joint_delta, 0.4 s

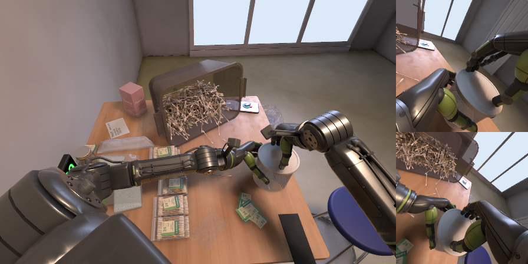R joints 62 0 -63 77 38 -73 28, 534 129 126, 0 0 -100, 79 61 0, 72, tips 15 3 124, 21 90 125, 4 90 125, -13 91 121, -28 92 108. L joints 16 43 -38 100 22 -18 97, 537 143 60, 34 -83 -43, -93 -38 0, 96, tips 15 22 118, 21 -103 125, 4 -99 125, -12 -98 121, -28 -98 106. Torso joints 221. Camera 83 55 602, 54 46 -71, 65 -76 0

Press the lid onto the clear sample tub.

R491501496493495511497501t500500500i500501500m500500500r500500500l500500500 L501500499499501500500496t501490504i500507502m500500500r500500500l500500500
